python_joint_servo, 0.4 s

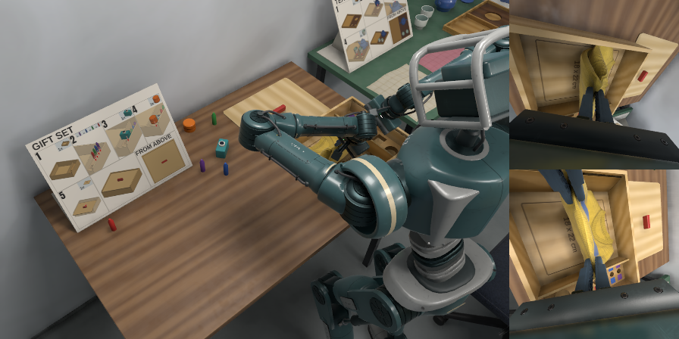R joints 106 40 -119 130 -122 52 -4, 408 -77 142, 41 30 -86, 85 21 48, 6. L joints 91 25 -102 131 53 -84 32, 376 31 143, 49 -10 -87, 86 21 46, 7. Torso joints 379. Base. Camera -373 701 1172, 58 -29 -76, -44 -90 1
right.servo_j([1.848, 0.703, -2.070, 2.274, -2.134, 0.913, -0.074])
right.gripper.move(0.006)
left.servo_j([1.591, 0.429, -1.785, 2.282, 0.926, -1.470, 0.553])
left.gripper.move(0.007)
torso.move(0.379)
base.move(0.000, 0.000, 0.000)

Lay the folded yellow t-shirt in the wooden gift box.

right.servo_j([1.794, 0.725, -2.093, 2.335, -2.223, 0.940, -0.015])
right.gripper.move(0.005)
left.servo_j([1.540, 0.386, -1.817, 2.311, 0.874, -1.498, 0.625])
left.gripper.move(0.005)
